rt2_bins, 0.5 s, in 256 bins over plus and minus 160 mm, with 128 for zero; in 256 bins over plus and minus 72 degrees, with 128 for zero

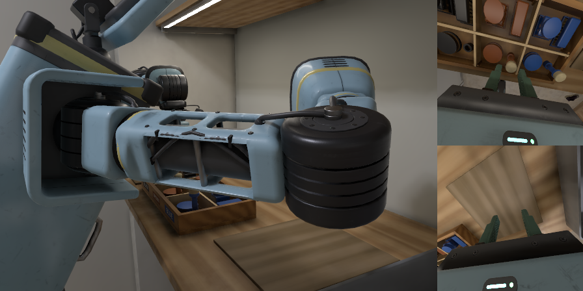R 441 -341 140, 0 0 -100, -35 -94 0, 48. L 341 74 130, -1 0 -100, -12 -99 0, 36. Base. Camera -32 -761 358, 51 84 -19, 85 -53 -4

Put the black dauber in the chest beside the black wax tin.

0 128 128 128 128 128 128 143 173 181 156 128 128 128 173 128 128 128
